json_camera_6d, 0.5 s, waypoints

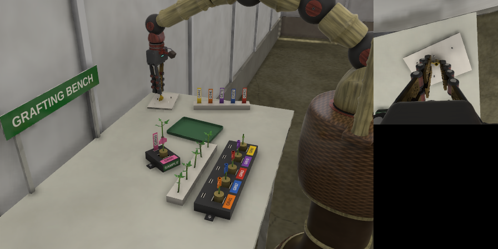R -122 -160 1565, 2 88 47, 53 -40 74, 18. Base. Camera 669, -1 -88 -48
{"arm": {"position": [-0.122, -0.160, 1.565], "rotation": [-0.846, -0.235, 0.478, 0.533, -0.404, 0.744], "gripper": 0.018}, "base": [0.000, 0.000, 0.000]}

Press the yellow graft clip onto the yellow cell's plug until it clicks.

{"arm": {"position": [-0.121, -0.152, 1.568], "rotation": [-0.844, -0.243, 0.478, 0.536, -0.405, 0.741], "gripper": 0.018}, "base": [0.000, 0.000, 0.000]}
